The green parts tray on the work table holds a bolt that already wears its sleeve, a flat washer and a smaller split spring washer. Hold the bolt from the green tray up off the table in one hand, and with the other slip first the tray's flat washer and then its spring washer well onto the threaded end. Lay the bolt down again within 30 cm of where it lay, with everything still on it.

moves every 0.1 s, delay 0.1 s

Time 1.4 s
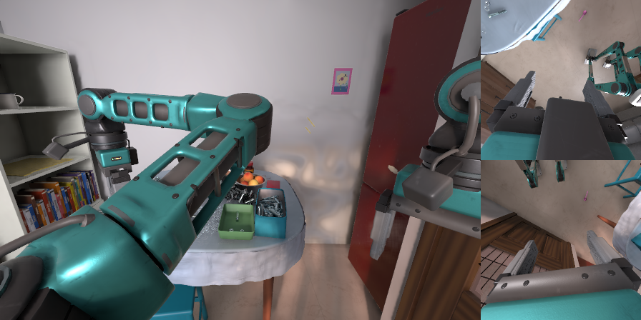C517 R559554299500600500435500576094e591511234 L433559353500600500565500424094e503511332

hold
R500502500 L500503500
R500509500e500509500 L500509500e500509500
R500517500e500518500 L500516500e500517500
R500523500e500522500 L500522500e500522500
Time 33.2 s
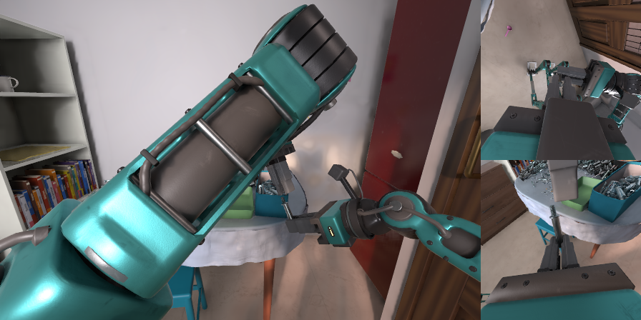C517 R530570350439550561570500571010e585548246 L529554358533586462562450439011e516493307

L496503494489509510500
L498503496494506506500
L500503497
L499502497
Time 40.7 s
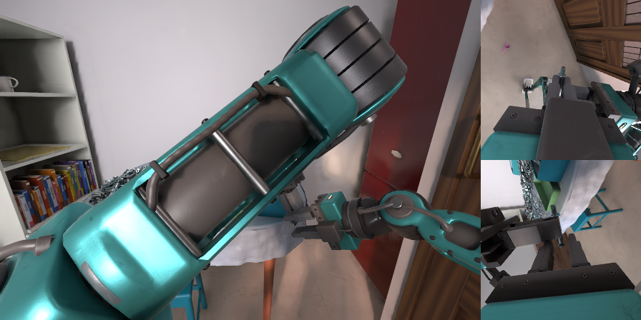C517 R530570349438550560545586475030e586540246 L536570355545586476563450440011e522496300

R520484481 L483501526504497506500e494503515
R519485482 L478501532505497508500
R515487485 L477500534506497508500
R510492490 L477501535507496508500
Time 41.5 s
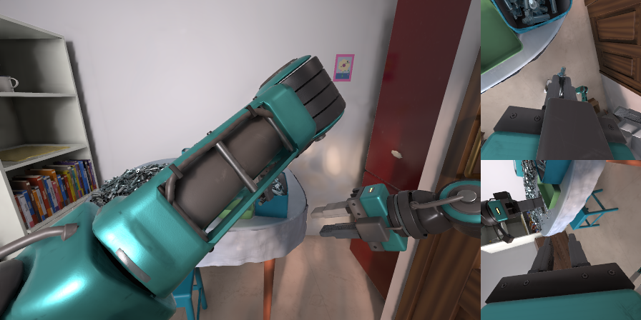C517 R541562339438550561545586475030e597535236 L519570382526596493576475440011e517503314

L477501535507496508500e488509519
R500500500 L476503535506497508500
L477506535506497508500
L479512533505497507500
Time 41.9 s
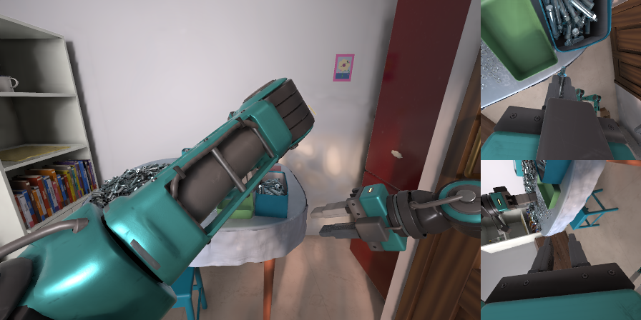C517 R541562339438550561545586475030e597535236 L508571397514599503581490442011e512508323

L481519530505497506500
L484527525504498504500
L490532518
L493534512
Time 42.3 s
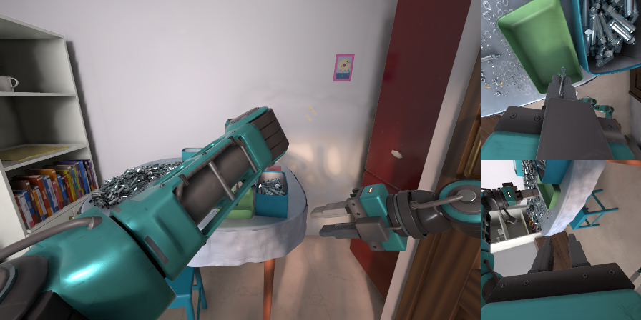C517 R541562339438550561545586475030e597535236 L500579410504599510584502446011e507518332

L495532509
L497527507
L497519505500500501500
L498513502498500502500
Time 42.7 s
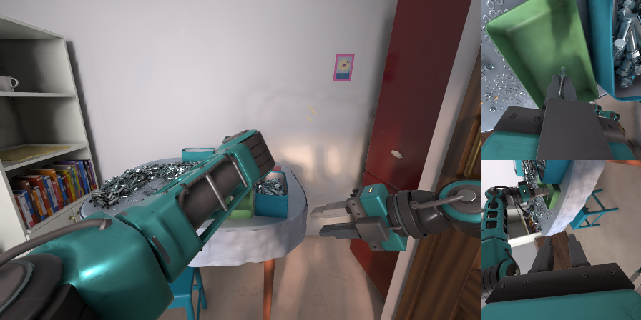C517 R541562339438550561545586475030e597535236 L498593415504599510584502446011e503527337

L500509500497500502500
L499507499496499502500
L500505499496500503500
L499504499497500502500
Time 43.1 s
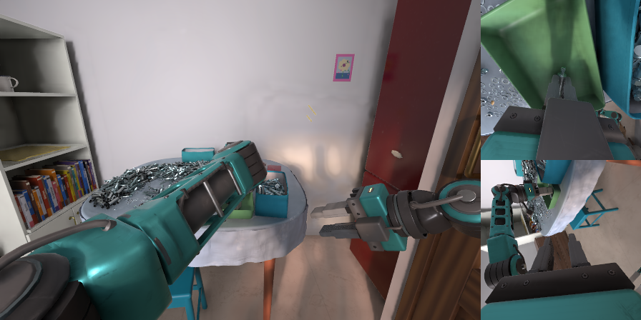C517 R541562339438550561545586475030e597535236 L497598415501600507584503446011e500532339

L500502499
hold
hold
hold
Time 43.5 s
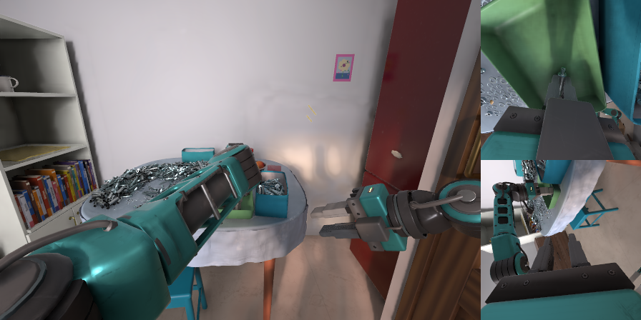C517 R541562339438550561545586475030e597535236 L497599415499600504584503446011e498534340

L500500500500500500520
hold
hold
hold
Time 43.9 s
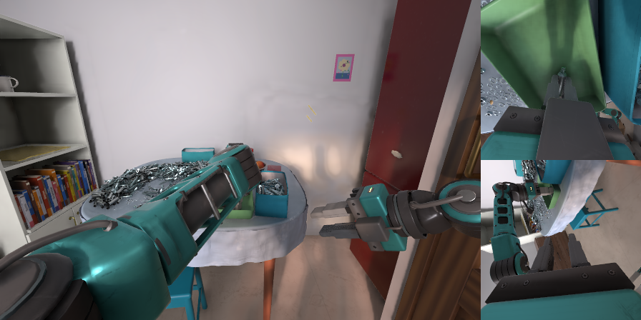C517 R541562339438550560545586475030e597535236 L497599415499600504584503446017e498534340

hold
hold
L500493500
L500480500
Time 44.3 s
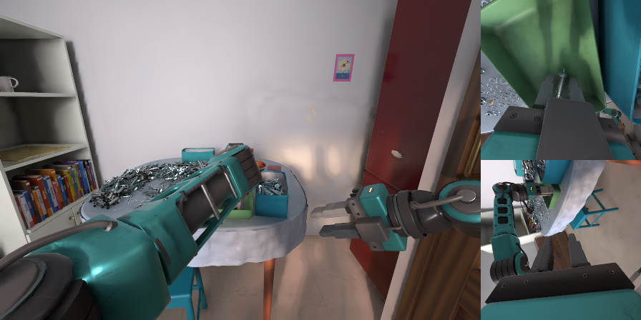C517 R541562339438550560545586475030e597535236 L497599415499600504584503446031e498534340

L500468500500500500530
L500459500
L500455500
L500454500
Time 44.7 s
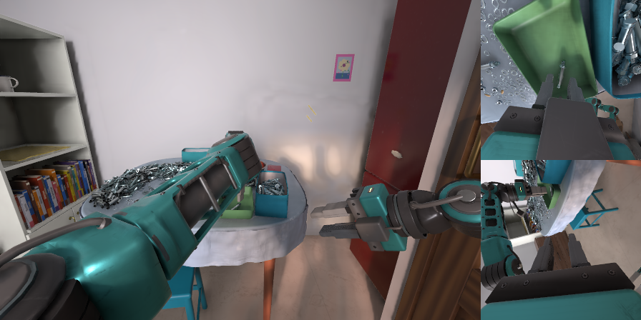C517 R541562339438550560545586475030e597535236 L497586415499600504584503446032e498527339

L500460500
L500469500
L500480500
L500491500
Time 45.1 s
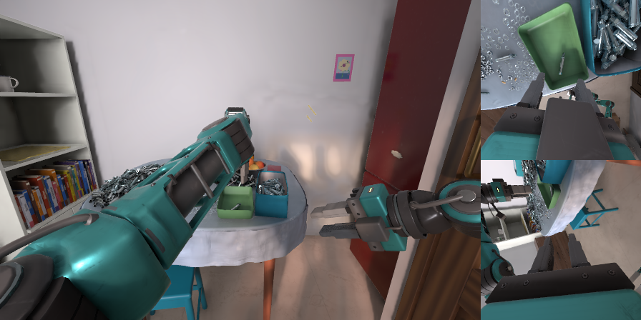C517 R541562339438550560545586475030e597535236 L497569415499600504584503446061e494520340

hold
hold
hold
hold
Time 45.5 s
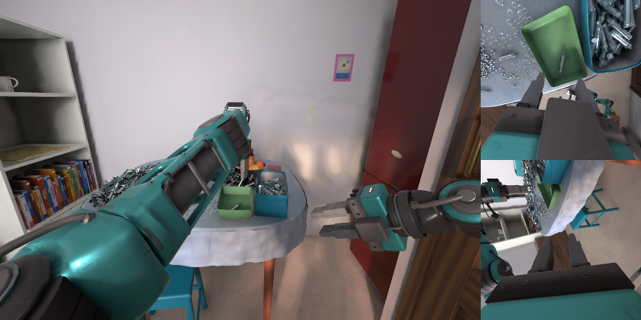C517 R541562339438550560545586475030e597535236 L497566415499600504584503446061e493520340

hold
hold
hold
hold
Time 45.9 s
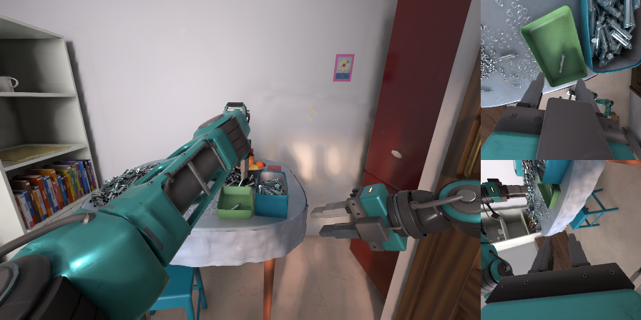C517 R541562339438550561545586475030e597535236 L497566415499600504584503446061e493520340

hold
hold
hold
hold
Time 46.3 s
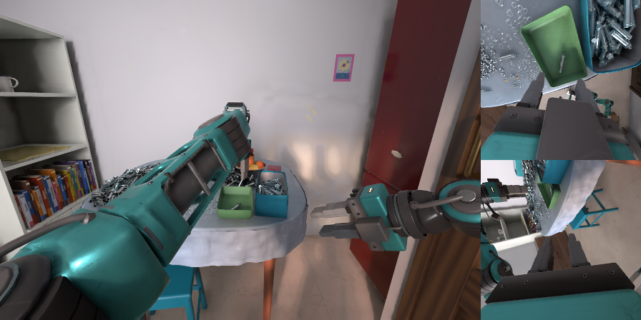C517 R541562339438550561545586475030e597535236 L497566415499600504584503446061e493520340

done
